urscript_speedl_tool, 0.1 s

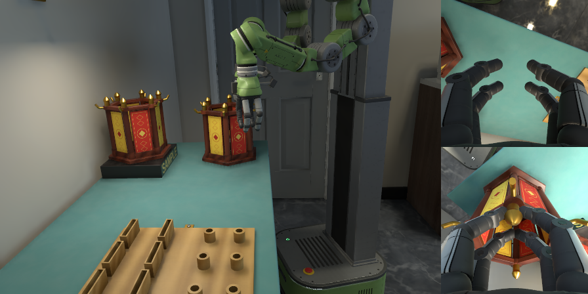R 73 236 1240, -14 98 11, -60 1 -80, 12, tips 18 -15 146, 18 13 146, -18 5 146, -18 -5 146. L 72 262 999, 0 100 0, 20 0 -98, 32, tips 18 24 146, 18 -24 146, -18 -25 147, -18 24 147. Base. Camera 455, -2 31 95, 100 6 0

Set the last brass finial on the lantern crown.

speedl(in_tool([0.001, 0.001, 0.004, 0.00, 0.00, 0.00]), a=5) # right
rq_move(255) # right
set_thumb([0.000, 0.000, 0.000]) # right
set_index([0.000, 0.000, 0.000]) # right
set_middle([0.000, 0.000, 0.000]) # right
set_ring([0.000, 0.000, 0.000]) # right
speedl(in_tool([0.000, 0.000, 0.000, 0.00, 0.00, 0.00]), a=5) # left
rq_move(190) # left
set_thumb([0.000, 0.000, 0.000]) # left
set_index([0.000, 0.000, 0.000]) # left
set_middle([0.000, 0.000, 0.000]) # left
set_ring([0.000, 0.000, 0.000]) # left
set_base([0.000, 0.000, 0.00])
